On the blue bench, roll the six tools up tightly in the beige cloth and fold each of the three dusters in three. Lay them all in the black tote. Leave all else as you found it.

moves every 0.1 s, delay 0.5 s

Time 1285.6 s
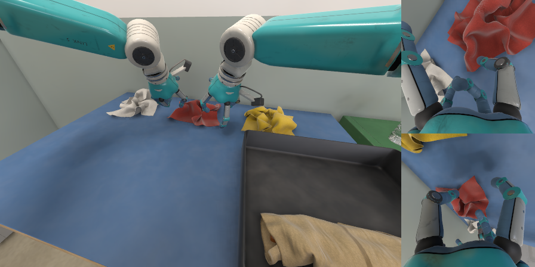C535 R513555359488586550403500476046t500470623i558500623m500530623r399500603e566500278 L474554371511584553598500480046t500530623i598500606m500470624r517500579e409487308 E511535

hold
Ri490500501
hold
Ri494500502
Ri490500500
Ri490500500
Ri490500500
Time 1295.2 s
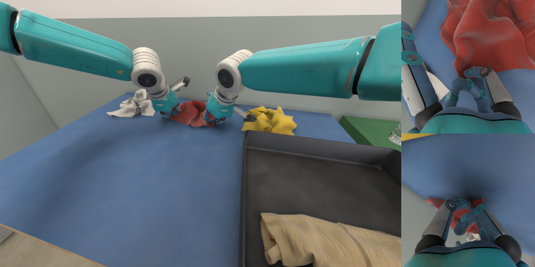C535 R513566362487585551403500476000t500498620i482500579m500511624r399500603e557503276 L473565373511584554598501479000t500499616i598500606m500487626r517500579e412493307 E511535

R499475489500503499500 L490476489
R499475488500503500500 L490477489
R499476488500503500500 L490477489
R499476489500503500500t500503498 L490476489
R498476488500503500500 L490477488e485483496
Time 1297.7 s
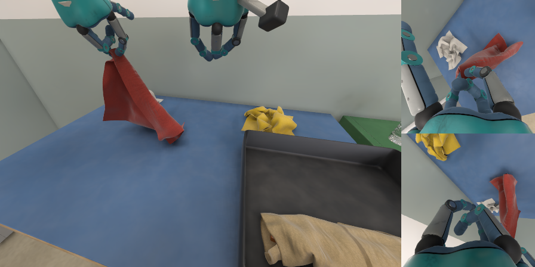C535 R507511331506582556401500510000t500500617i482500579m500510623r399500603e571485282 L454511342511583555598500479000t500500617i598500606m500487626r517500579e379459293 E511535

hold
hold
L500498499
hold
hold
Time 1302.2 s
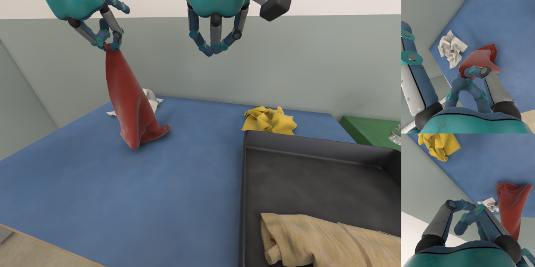C535 R507510330506582556401500511000t500500617i482500579m500510623r399500603e570485282 L453509341511583555598501479000t500500617i598500606m500487626r517500579e378458292 E511535

hold
hold
hold
hold
hold
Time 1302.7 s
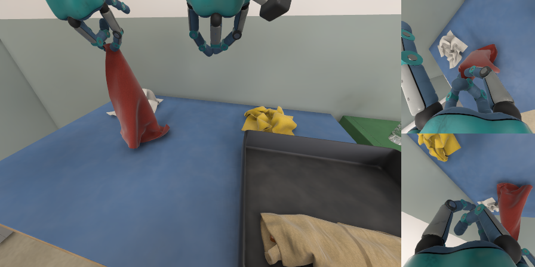C535 R507510330506582556401500511000t500500617i482500579m500510623r399500603e570485282 L453509341511583555598501479000t500500617i598500606m500487626r517500579e378458292 E511535

hold
hold
Rt500499500m500498498
Rt500493502m500504500
Rm500504500
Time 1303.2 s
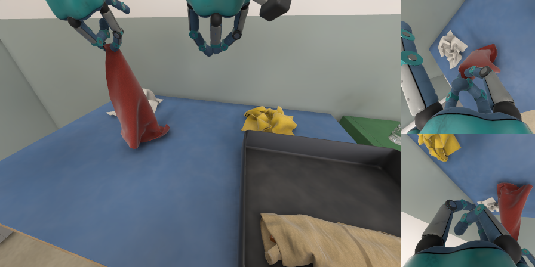C535 R507510330506582556401500511000t500500617i482500579m500510623r399500603e570485282 L453509341511583555598501479000t500500617i598500606m500487626r517500579e378458292 E511535

Rt500493502m500504500
Rt500493501m500504500
Rt500493501m500504500
Rt500493501m500504500
Rt500493501m500504500
Rt500493500m500504499
Rt500493500m500504499
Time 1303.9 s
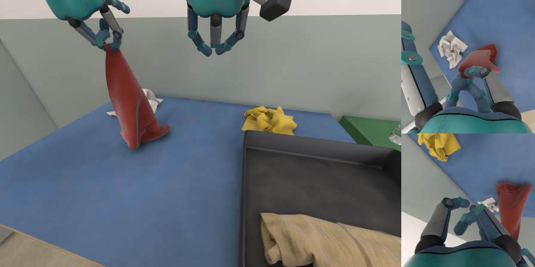C535 R507510330506582556401500511008t500493619i482500579m500514623r399500603e570485282 L453509341511583555598501479000t500500617i598500606m500487626r517500579e378458292 E511535

Rt500493500m500505500
Rt500493500m500506501
Rt500495499m500506501
Rm500506501 L500498499
R500499498m500506500 L501495499499498499500
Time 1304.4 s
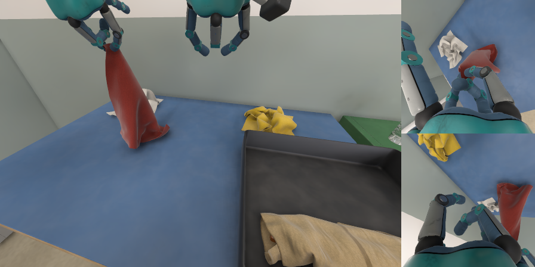C535 R507510330506582556401500511024t500482620i482500579m500519622r399500603e570485282 L453509341511583555598501479000t500500617i598500606m500487626r517500579e378458292 E511535

R501501497501499500500t500498501m500506500 L502491500498495497500
R503503496501498500500t500495503m500504500 L503487500497492495500e505492502
R504503495502497500500t500495503 L504484499497490495500
R504503494502497500500 L505482499497490495500
R504504494502497500500 L505482500497490494500
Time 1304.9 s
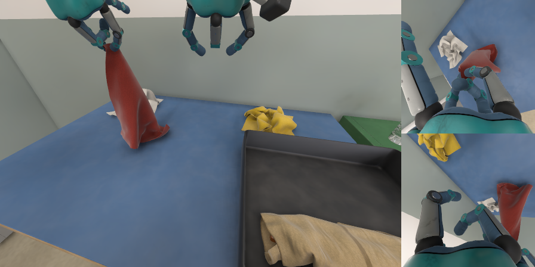C535 R507510330506582556401500511040t500474620i482500579m500527623r399500603e571485282 L453509341511583555598500481000t500500617i598500606m500487626r517500579e378458292 E511535

R504504494501497500500 L504482500496489494500
R504503494501497500500 L504483499496489494500
R504503494502497500500 L505483499497490494500
R504504495502497500500 L506484499497490495500
R503504495502497500500 L507485500496489495500
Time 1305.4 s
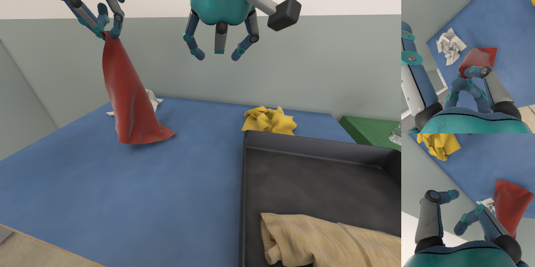C535 R508513328503581559400500506049t500469623i482500579m500531623r399500603e575488281 L455502341510585552599490496000t500500617i598500606m500487626r517500579e381454294 E511535

R503504494501497500500 L507488499497489494500
R504504494501497500500 L506491499498489494500
R503504494502497500500 L504493498498489495500
R503504495502497500500 L504495498498489495500
R503504495502497500500 L504496499498489495500
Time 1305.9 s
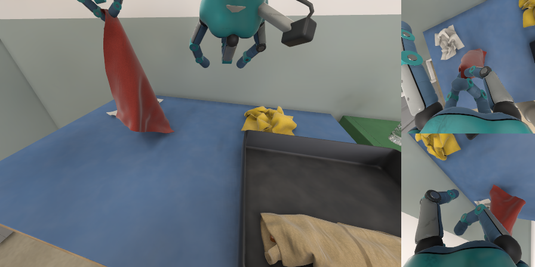C535 R511515326500579561400500500049t500469623i482500579m500531623r399500603e580490280 L458493341510587548596480517000t500500617i598500606m500487626r517500579e385452296 E511535

R502504494502497500500 L505496499498489495500
R501504494501497500500 L505495498499489495500
R501504495501497500500 L505495498499488495500
R501504496501497500500 L505496499498488495500
R501504496501496500500 L506496499498489495500
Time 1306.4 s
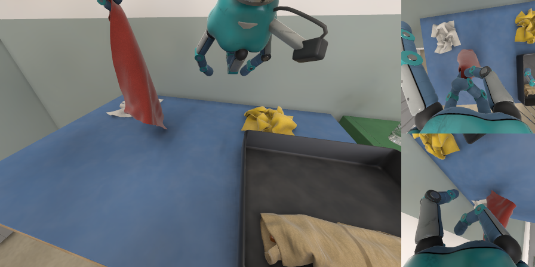C535 R512518323496577563400500494049t500469623i482500579m500531623r399500603e584493278 L461490341509588546588471538000t500500617i598500606m500487626r517500579e388451298 E511535

R500503496502496500500 L506496498498489495500
R500503496502497500500 L505496498498489495500
R500503496501497501500 L505496498499489495500
R499503496501497501500 L506497498499489495500e505496502
R499503496501497500500 L506496498498489494500
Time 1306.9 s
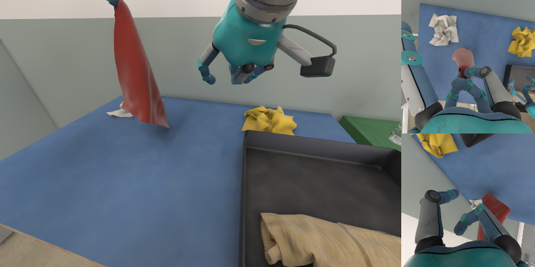C535 R513522320491576565401500487049t500469623i482500579m500531623r399500603e587495277 L464488341507589544572465559000t500499617i598500606m500487626r517500579e391451300 E511535

R499503496501496500500 L505496498498489494500
R499504496501496500500 L505496499498489495500
R499504496501497500500 L506496499498488495500
R499504496501497500500 L506496498499488495500
R499504496501496501500 L505497498499489495500
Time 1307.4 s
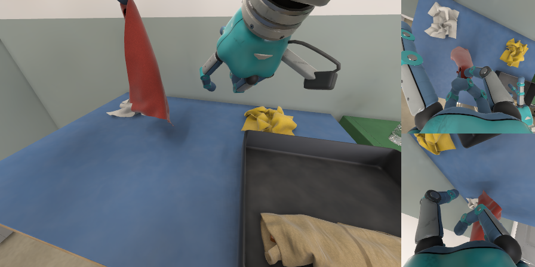C535 R513524319487574566402499482049t500469623i482500579m500531623r399500603e590496275 L467487340507590543556461573000t500499617i598500606m500487626r517500579e394450301 E511535

R499503496502496501500 L506497498498489495500
R499503496502497500500 L506496498498489495500
R499504496501497500500 L506496498498489495500
R499504496501497500500 L505496498498489495500
R499504495501496500500 L506496499499489495500
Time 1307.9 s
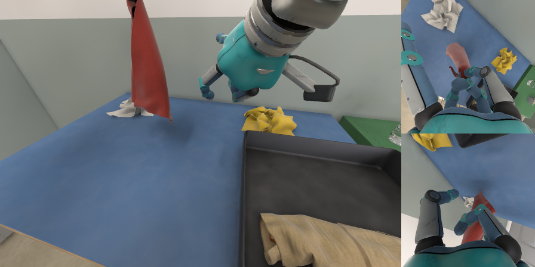C535 R512527317482573566403499474049t500469623i482500579m500531623r399500603e592498273 L471486340507591542532459585000t500499617i598500606m500487626r517500579e398450303 E511535

R499504495501496500500 L506496499499489495500
R499503496501497500500 L505496498498489495500
R499502497501497501500 L505496498498489495500
R499502497501497501500 L505496498499491495500
R499502497501498500500 L504497498499493497500
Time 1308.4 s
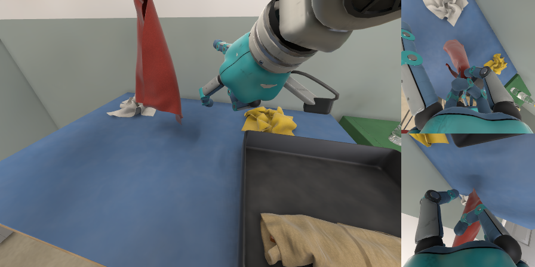C535 R511530315477571567405500468049t500469623i482500579m500531623r399500603e594500272 L474485339507592540509460591000t500499617i598500606m500487626r517500579e401449304 E511535

R499501498501499500500 L502498499499495498500
hold
R500499499
R500499499 L500499498500500500500
hold
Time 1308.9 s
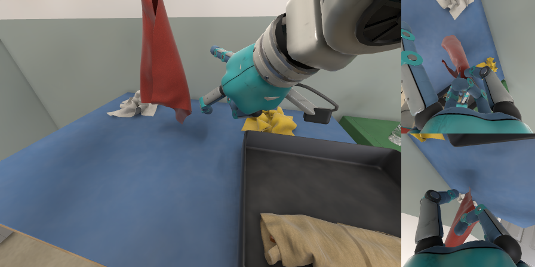C535 R511532313473570566407500463049t500469623i482500579m500531623r399500603e596501271 L477484339508592538490462592000t500499617i598500606m500487626r517500579e404449305 E511535

hold
hold
hold
hold
hold
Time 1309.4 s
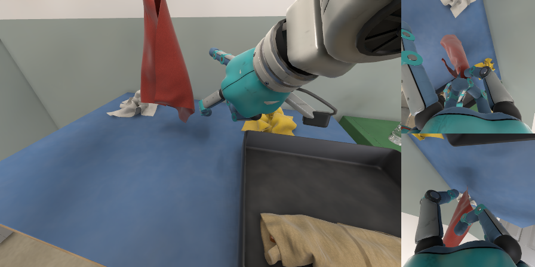C535 R511532313473569567407500462049t500469623i482500579m500531623r399500603e596502270 L477484339508592538487463592000t500499617i598500606m500487626r517500579e404449305 E511535

hold
hold
hold
hold
hold
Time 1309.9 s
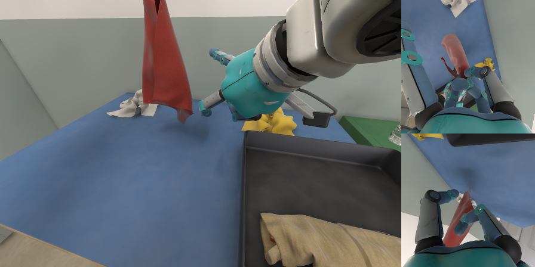C535 R511532313473569567407500462049t500469623i482500579m500531623r399500603e596502270 L477484339508592538487463592000t500499617i598500606m500487626r517500579e404449305 E511535

hold
hold
hold
hold
hold
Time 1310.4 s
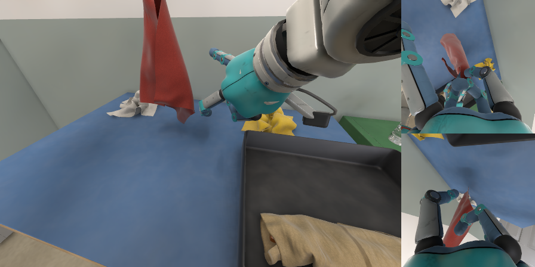C535 R511532313473569567407500462049t500469623i482500579m500531623r399500603e596502270 L477484339508592538487463592000t500499617i598500606m500487626r517500579e404449305 E511535

hold
hold
hold
hold
hold
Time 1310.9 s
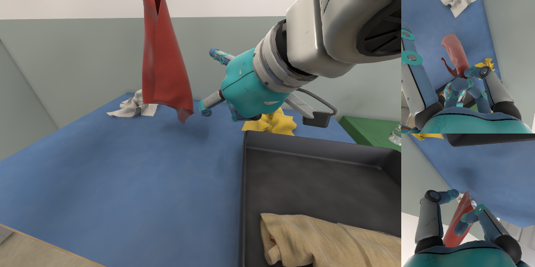C535 R511532313473569567407500462049t500469623i482500579m500531623r399500603e596502270 L477484339508592538487463592000t500499617i598500606m500487626r517500579e404449305 E511535

hold
hold
hold
hold
hold
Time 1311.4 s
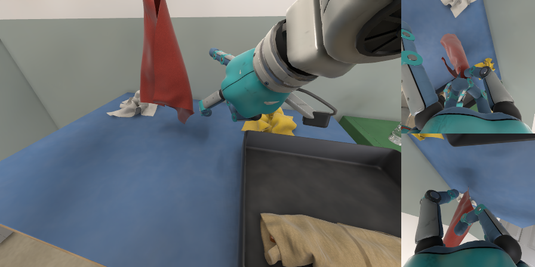C535 R511532313473569567407500462049t500469623i482500579m500531623r399500603e596502270 L477484339508592538487463592000t500499617i598500606m500487626r517500579e404449305 E511535

L500498499500497499500
R499499499 L501499499500494498500
R498499499 L502499499499492497500
R498499498500501500500 L503499499498490496500
R497499498501502500500 L503499499498488495500
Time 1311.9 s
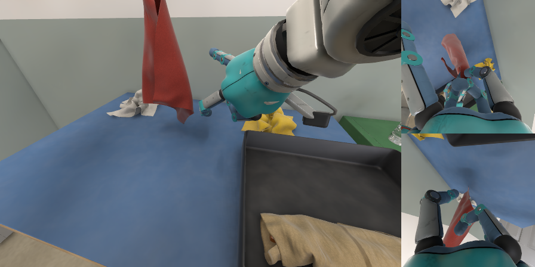C535 R511532313473569567407500462049t500469623i482500579m500531623r399500603e596502270 L477484339508592538487463592000t500499617i598500606m500487626r517500579e404449305 E511535

L503499499498488496500
R497499499500501500500 L502499499499489496500
R498499499500501500500 L503499499499489496500
R498499499501501500500 L503500498498488496500
R497499499501501500500 L503499498498488495500
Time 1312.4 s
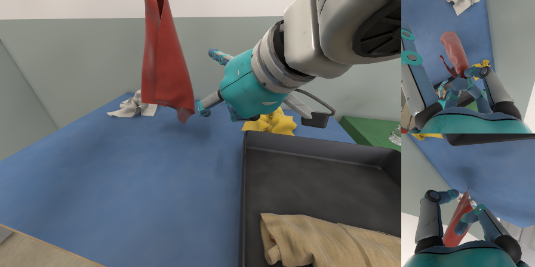C535 R510533313474569567407500463049t500469623i482500579m500531623r399500603e595502271 L478484339507593537472466590000t500499617i598500606m500487626r517500579e405450306 E511535

R497499499500502500500 L503499499499489495500
R497499499 L503499499499489496500
R498499499501501501500 L503499499498489496500
R498499499 L502499499498489496500
R497499498500501500500 L501499499498488496500
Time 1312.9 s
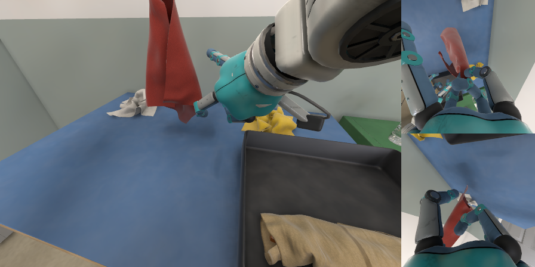C535 R509533313475569568406501465049t500469623i482500579m500531623r399500603e593503271 L480484339506593535450472582000t500499617i598500606m500487626r517500579e407450307 E511535

R497498499500502500500 L501499498499488496500
R498499499 L502499498499489496500
R498499499501501500500 L502498499499489496500e503497500
R498499499 L502498499498488496500
R497499499501501500500 L501499499498488496500
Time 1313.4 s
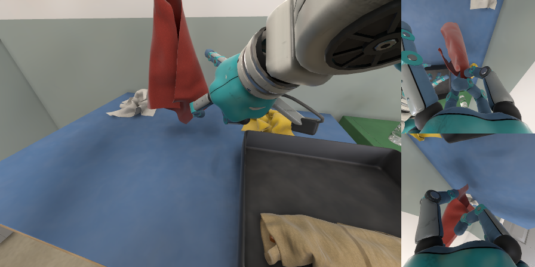C535 R507533313476568569406500467049t500469623i482500579m500531623r399500603e591504271 L481485339507594534431480570000t500499617i598500606m500487626r517500579e409451307 E511535

R497499499501502500500 L501499499499488496500
R498499498500502500500 L502499499499488496500
R498499498500501500500 L502498498499489497500
R497499499500501500500 L502498498498489497500
R497499499 L501499499498488496500
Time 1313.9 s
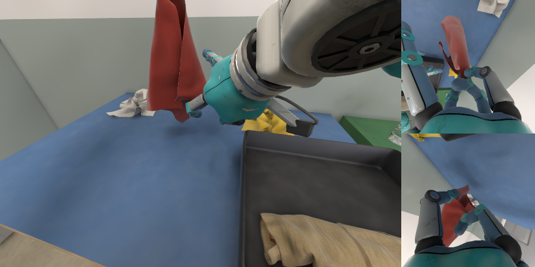C535 R506533313478567571405500470049t500469623i482500579m500531623r399500603e589505272 L482485338506594532415488551000t500499617i598500606m500487626r517500579e410450307 E511535

R498499499501501500500 L501499499499488496500
R498499499501502500500 L501498499499489496500
R498499498 L502498499499489496500
R497499498500501500500 L501499499499488496500
R497499499501501500500 L501499499498488496500
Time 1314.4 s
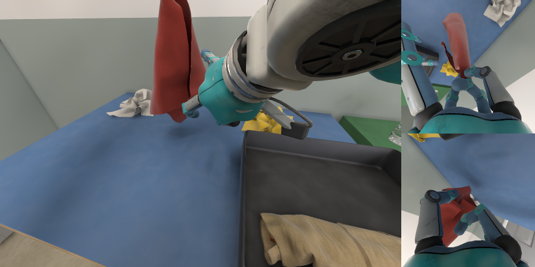C535 R505533312479567571404500472049t500469623i482500579m500531623r399500603e587505272 L483485338506595531405496530000t500499617i598500606m500487626r517500579e412450308 E511535

R498499499501501500500 L501498498498489497500
R498499499500501500500 L502498498499491498500e504505502
R498499499500501500500 L506497497501495498500e512531508
Re498501500 L502498499500496498500e521559511
L497500501499496499500e516546507
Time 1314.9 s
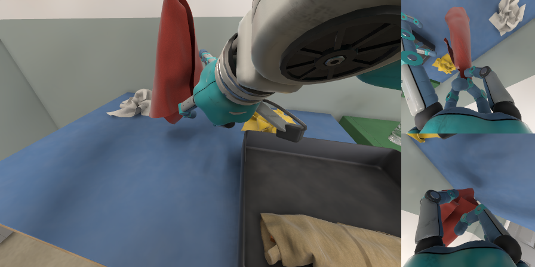C535 R503533312481566573403500475049t500469623i482500579m500531623r399500603e585506273 L484485338506595529400504508000t500499617i598500606m500487626r517500579e412451308 E511535

Re501499500
hold
L500497498
hold
hold
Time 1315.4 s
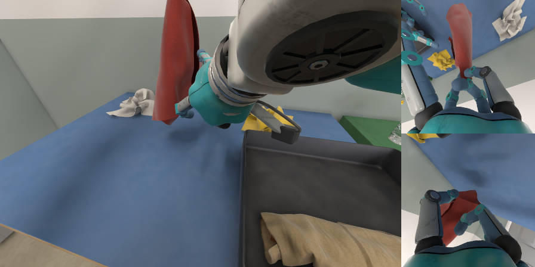C535 R503533312482566573403500476049t500469623i482500579m500531623r399500603e583507273 L485484338506596528400507497000t500499617i598500606m500487626r517500579e419467312 E511535

hold
hold
hold
hold
hold
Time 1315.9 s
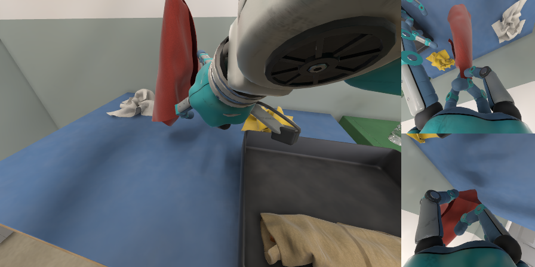C535 R503534312482566573403500476049t500469623i482500579m500531623r399500603e584506273 L485485338506596529400507496000t500499617i598500606m500487626r517500579e419467312 E511535

hold
hold
hold
hold
hold
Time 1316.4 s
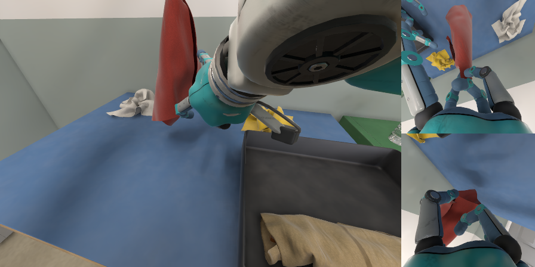C535 R503534312482566573403500476049t500469623i482500579m500531623r399500603e584506273 L485485338506596529400507496000t500499617i598500606m500487626r517500579e419467311 E511535

hold
hold
hold
hold
hold
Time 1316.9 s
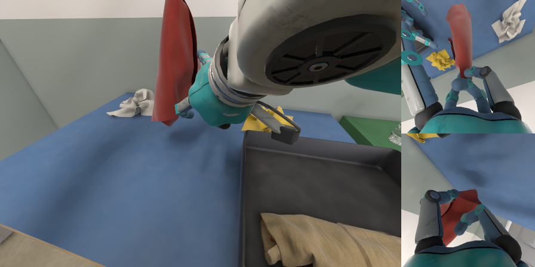C535 R503534312482566573403500476049t500469623i482500579m500531623r399500603e584506273 L485485338506596529400507496000t500499617i598500606m500487626r517500579e419467311 E511535

hold
hold
hold
hold
hold
